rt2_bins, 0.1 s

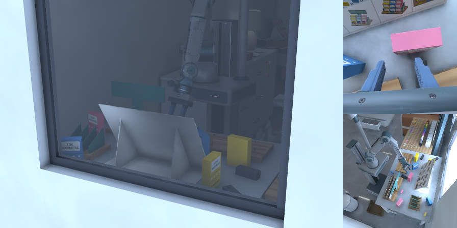R 526 142 926, 41 -5 -91, -11 -99 1, 50. Base. Camera 2016 1213 1507, -77 -57 -29, -59 81 -1

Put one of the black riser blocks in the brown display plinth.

0 117 127 114 128 127 129 140 128 128 128
